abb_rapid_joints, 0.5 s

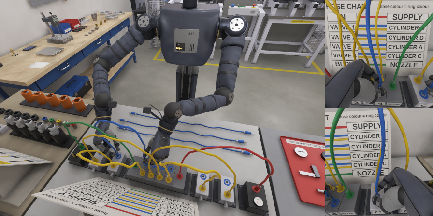R joints 46 46 -54 89 45 -42 73, 662 -207 97, 20 57 -79, 94 -33 0, 2, tips 15 34 124, 16 59 125, 7 43 74, -10 41 66, -21 39 59. L joints 43 2 -45 77 9 -62 78, 663 -72 96, 19 -55 -81, -95 -32 0, 1, tips 15 -35 124, 16 -58 125, 6 -44 74, -10 -40 66, -22 -39 59. Torso joints 764. Base. Camera 940 94 674, -69 -20 -70, -24 97 -4
T_ROB_R: MoveAbsJ [46.3,46.1,-54.0,89.4,45.0,-42.2,73.2], vmax, fine, tool0;
T_ROB_R: g_MoveTo 2.1;
T_ROB_R: Set_thumb [15.2,34.0,124.0];
T_ROB_R: Set_index [15.7,59.1,125.2];
T_ROB_R: Set_middle [6.7,43.0,74.0];
T_ROB_R: Set_ring [-10.3,40.6,65.6];
T_ROB_R: Set_little [-21.3,39.3,59.2];
T_ROB_L: MoveAbsJ [42.7,1.7,-44.6,77.1,8.8,-62.2,78.2], vmax, fine, tool0;
T_ROB_L: g_MoveTo 0.7;
T_ROB_L: Set_thumb [15.0,-34.9,124.3];
T_ROB_L: Set_index [15.8,-57.8,125.5];
T_ROB_L: Set_middle [6.0,-43.5,73.6];
T_ROB_L: Set_ring [-9.8,-40.0,66.1];
T_ROB_L: Set_little [-21.7,-39.2,59.1];
Set_torso [763.9];
Set_base [0.0,0.0,0.0];

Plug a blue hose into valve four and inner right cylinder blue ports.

T_ROB_R: MoveAbsJ [45.9,46.1,-54.0,89.0,44.5,-41.3,73.1], vmax, fine, tool0;
T_ROB_R: g_MoveTo 0.0;
T_ROB_R: Set_thumb [15.2,40.1,124.1];
T_ROB_R: Set_index [16.5,51.5,125.4];
T_ROB_R: Set_middle [6.6,43.1,74.6];
T_ROB_R: Set_ring [-10.4,40.6,66.2];
T_ROB_R: Set_little [-21.0,39.4,59.7];
T_ROB_L: MoveAbsJ [42.4,2.0,-44.7,77.0,8.6,-61.4,78.1], vmax, fine, tool0;
T_ROB_L: g_MoveTo 0.0;
T_ROB_L: Set_thumb [15.7,-44.2,122.8];
T_ROB_L: Set_index [17.9,-45.6,123.3];
T_ROB_L: Set_middle [5.8,-43.6,72.7];
T_ROB_L: Set_ring [-9.9,-40.0,64.5];
T_ROB_L: Set_little [-21.2,-39.2,58.6];
Set_base [0.1,0.0,0.0];
